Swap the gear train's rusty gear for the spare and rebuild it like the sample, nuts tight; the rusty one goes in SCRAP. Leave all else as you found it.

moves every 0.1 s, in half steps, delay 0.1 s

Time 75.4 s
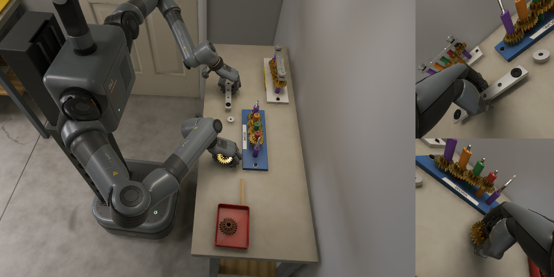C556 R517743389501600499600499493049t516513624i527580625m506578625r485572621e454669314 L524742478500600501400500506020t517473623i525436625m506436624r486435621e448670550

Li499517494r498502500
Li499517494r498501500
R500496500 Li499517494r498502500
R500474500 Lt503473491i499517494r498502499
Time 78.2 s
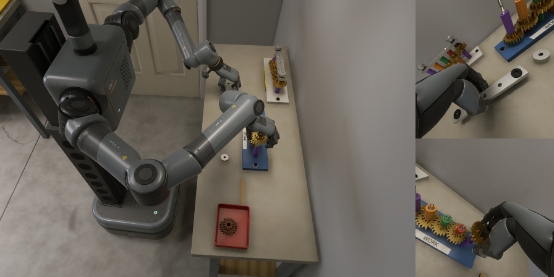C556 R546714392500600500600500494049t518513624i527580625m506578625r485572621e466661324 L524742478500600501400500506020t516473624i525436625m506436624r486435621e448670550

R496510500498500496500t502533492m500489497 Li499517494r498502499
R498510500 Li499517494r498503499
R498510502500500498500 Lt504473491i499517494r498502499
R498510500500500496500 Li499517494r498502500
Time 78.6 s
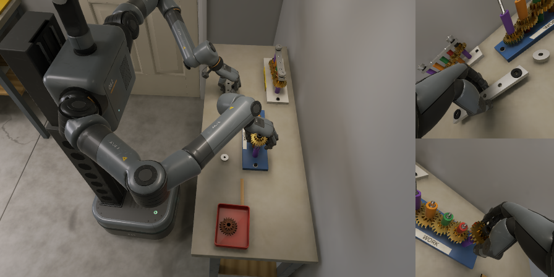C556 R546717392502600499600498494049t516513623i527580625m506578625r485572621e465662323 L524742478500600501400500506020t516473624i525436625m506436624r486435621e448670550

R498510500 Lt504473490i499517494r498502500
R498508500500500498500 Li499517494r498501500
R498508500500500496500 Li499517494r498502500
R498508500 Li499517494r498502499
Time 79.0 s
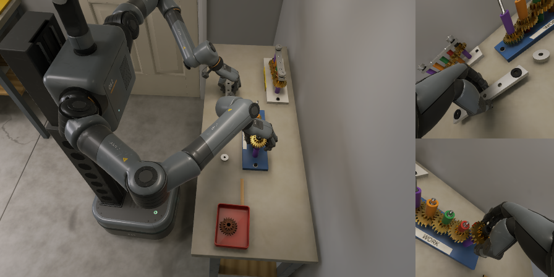C556 R546719392505600499600495494049t516513623i527580625m506578625r485572621e465663323 L524742478500600501400500506020t517473623i525436625m506436624r486435621e448670550

R498508500 Li499517494r498503499
R500504500 Li499517494r498503499
R502502500 Li499517494r498502500
R504502500 Li499517494r498502500
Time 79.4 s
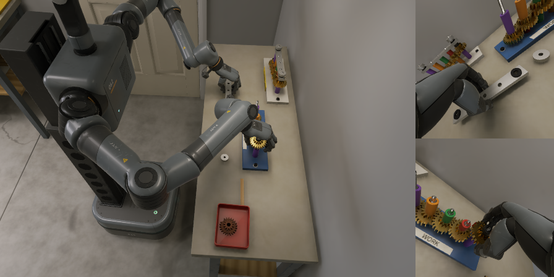C556 R546721392506600499600494494049t516513623i527580625m506578625r485572621e465663323 L524742478500600501400500506020t517473623i525436625m506436624r486435621e448670550

R506502499 Lr498502500
R504504498500500504500 Lr498502499
R500506500501500508500t506533493 Lr498503499
R500506502501500508500 Lr498502499
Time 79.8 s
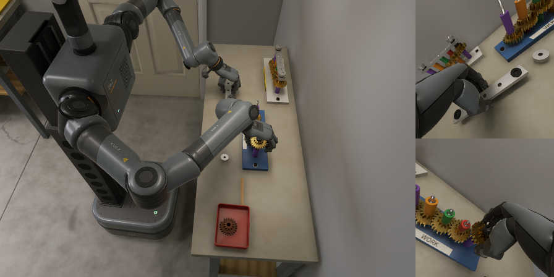C556 R546722392503600499600497494049t516513623i527580625m506578625r485572621e466664324 L524742478500600501400500506020t517473623i525436625m506436624r486435621e448670550

R498502502 Lr498502500
R498504502500500502500 Lr498502500
R498508502 Lr498502500
R498510502 Lr498502499
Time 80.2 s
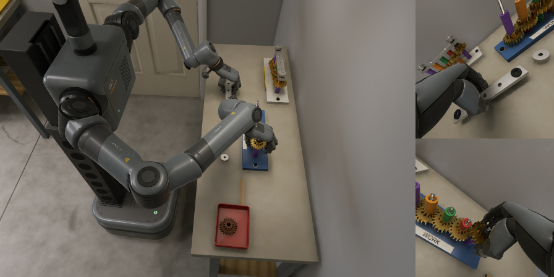C556 R546723392500600500600500493049t517513624i527580625m506578625r485572621e466664324 L524742477500600501400500506020t517473623i525436625m506436624r486435621e448670550

R498510502 Lr498503499
R498510502 Lr498502499
R498508502500496500500 Lr498502500
R498504502500490500500 Lr498502500
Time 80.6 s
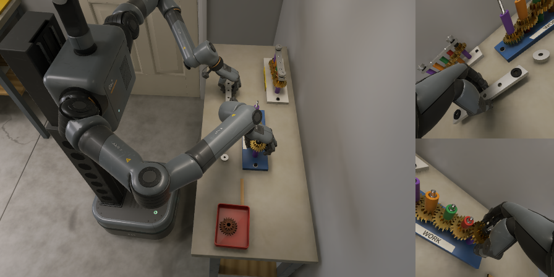C556 R546726392500600500600500494049t517513624i527580625m506578625r485572621e466665324 L524742478500600501400500506020t517473623i525436625m506436624r486435621e448670550

R498502502500484500500 Lr498502500
R498500502500482500500 Lr498502499
R498498502500494500500 Lr498503499
R498498502500516500500 Lt503473491r498502499
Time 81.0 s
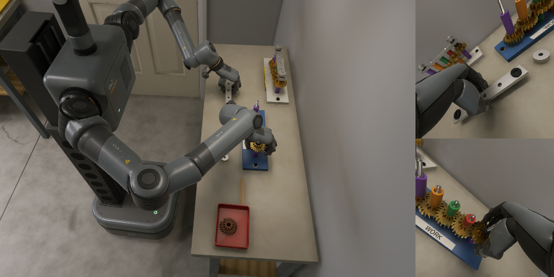C556 R546727391500600499600500504049t517513624i527580625m506578625r485572621e465666323 L524742477500600501400500506020t517473623i525436625m506436624r486435621e448670550

R498500502500530500500 Lr498502500
R496498502500534500500 Lr498502500
R498498502 Lr498502500
R498500502500498498500 Lr498502499
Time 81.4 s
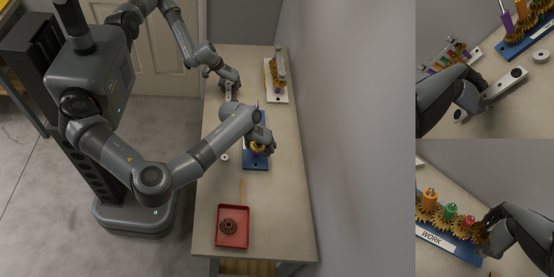C556 R546727392500600499599500484049t517513624i527580625m506578625r485572621e467666326 L524742478500600501400500506020t516473624i525436625m506436624r486435621e448670550

R498504502500488498500 Lr498503499
R498508502500488500500 Lr498502499
R500508502500490500500 Lr498502500
R498504502500492500500 Lr498502500
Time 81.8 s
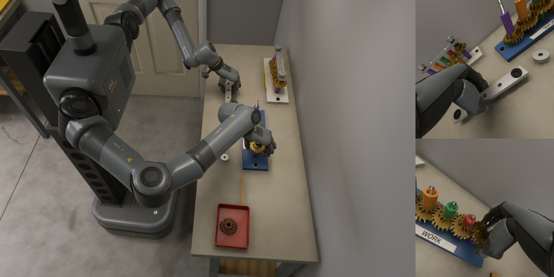C556 R546729392500600499600500491049t517513624i527580625m506578625r485572621e466666325 L524742477500600501400500506020t516473624i525436625m506436624r486435621e448670550

R498500502 Lr498502500
Lr498502499
Lr498503499
R498502502t503528494i499482497m500490497 Lr498502499
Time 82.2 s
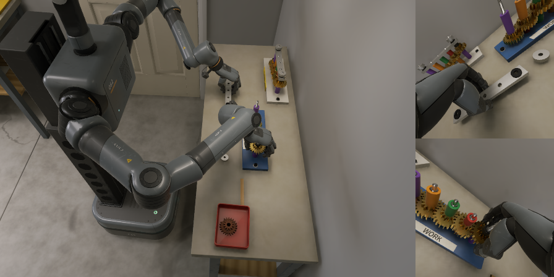C556 R546729392500600499600500494049t517513624i527580625m506578625r485572621e466666324 L524742478500600501400500506020t516473624i525436625m506436624r486435621e448670550

Rt501512499i499492499m500496499 L498480500r498502500
R498500502t500499500i500501500m500501500 L498454496r498502500
Ri500501500r500501500 L502434478r498502500
R498498500t501499500i500501500m500502500r500503500 L504426456r498502499
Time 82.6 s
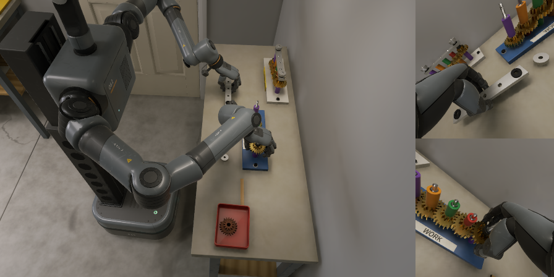C556 R546729392500600499600500494052t516511624i527582625m506579625r485572621e466667324 L524736477500600500400500505020t516473624i525436625m506436624r486435621e448666550

Rt501498500i500501500m500502500r500504500 L503428438r498503499
R500496500t501496500i500503500m500504500r499506500 L504434430r498502499
R500496502t501490500i501510500m500509500r499515500 L507438424500502498500r498502500
R500494500t500492500i501511500m500509500r499515500 L509440422r498501500
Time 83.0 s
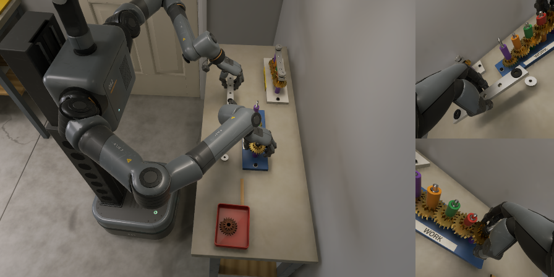C556 R546728392500600499600500494058t517509624i527584625m506582625r485577621e466666325 L525721463500600500400500505020t516473624i525436625m506436624r486435621e460672544

R498478498t500496500i501506500m500506500 L515446419r498501500e579524443
R498454498i500499500r500504499 L521454418r498502500e580516435
R500436500 L531466416t504473490m500508497r498502499e577516426
R500430500 L541478417r498503499e571514420
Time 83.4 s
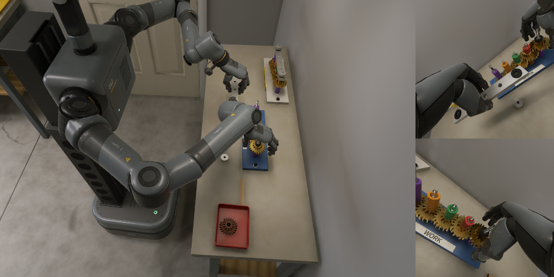C556 R546722392500600500600500494071t517503624i528592625m506590625r484590621e466663324 L530710445501600501400501506020t516473624i525436625m506436624r486435621e477676530

R495430486i500499500 L549488418r498503499e564510417
R489436467500496502500 L553494418r498502500e553506420
R483458440500492500500 L553496418t504473491r498501500
R477486418500488500500 L551498422r498502500
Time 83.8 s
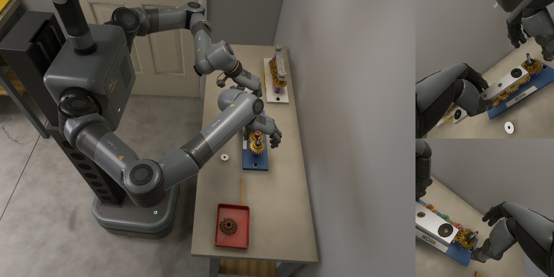C556 R545707387500600499600500496071t517503624i528590625m506590625r484590621e460657319 L541708427500600501400500506020t516472623i525436625m506436625r486435621e489677512

R472504407500486500500 L539510441t503472490m500509497r500504499
R472504409500488500500 L525524464
R475502423500490500500 L511520487
R481500442500492500500 L504508500
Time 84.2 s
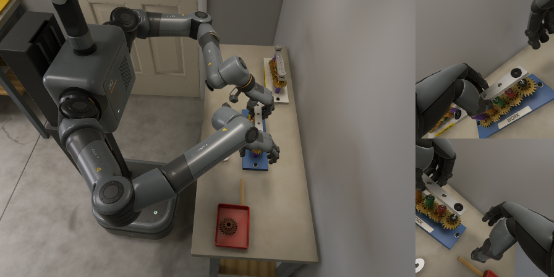C556 R539707367500600499600500505071t517503624i528590625m506590625r484590621e445656308 L548711416501600501400500506020t516473623i525436625m506436625r486435621e493679502

R489500467500494500500
R497500488
hold
hold
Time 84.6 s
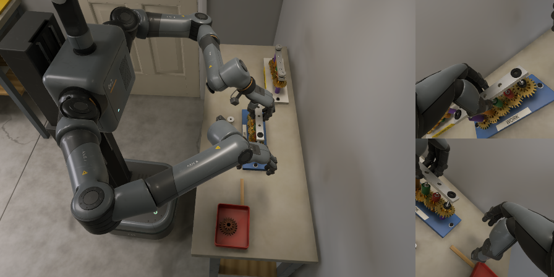C556 R536707361500600500600500509071t517503624i528590625m506590625r484590621e441655306 L548712416501600501400501506020t516473623i525436625m506436625r486435621e493679502

R500500500 L500498502500502498500
L500500502
L500502502
L500504502
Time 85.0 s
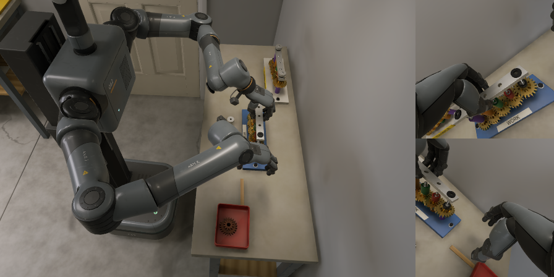C556 R537707361500600499600500509071t517503624i528590625m506590625r484590621e441655306 L548712416502600500400502507020t516473623i525436625m506436625r486435621e492679503

L500508500
L500510500
hold
L498502502
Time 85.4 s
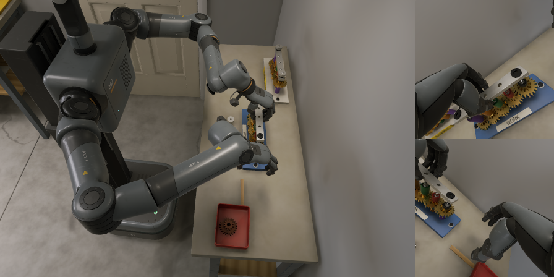C556 R537708361500600499600500509071t517503624i528590625m506590625r484590621e441655306 L549714416502600501400502507020t516473623i525436625m506436625r486436621e492680503

hold
hold
L500508500498500500500
L500516500
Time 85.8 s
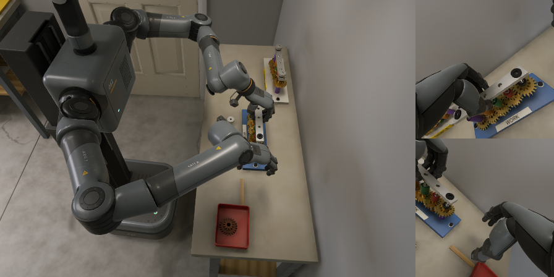C556 R537708361500600499600500509071t517503624i528590625m506590625r484590621e441655306 L548715416502600500400502507020t516473623i525436625m506436625r486436621e492680503

L500514502
L500508502
L498508500
L498510500
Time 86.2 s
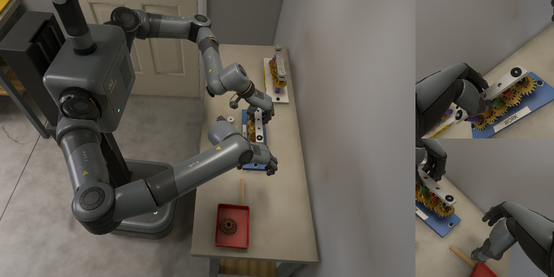C556 R537708361500600500600500509071t517503624i528590625m506590625r484590621e441655306 L548718416502600500400502507020t516473623i525436625m506436625r486436621e491682504

L500512500
L500512500
L500510500
L500508502
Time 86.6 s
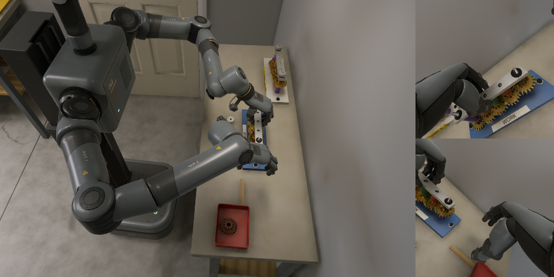C556 R537708361500600499600500509071t517503624i528590625m506590625r484590621e441655306 L548720416502600500400502507020t516473623i525436625m506436625r486436621e491683503

hold
hold
Rt500502500i500497500m500497500r500497500 Lt503478493i499513496m500507497r500503499
Rt500508500i499492500m500495500r500495500 Lt501492498i500504499m500502499r500501500
Rt500510500i500495500m500495500r501495500 L500498500t500501500i500499500m500499500r500499500
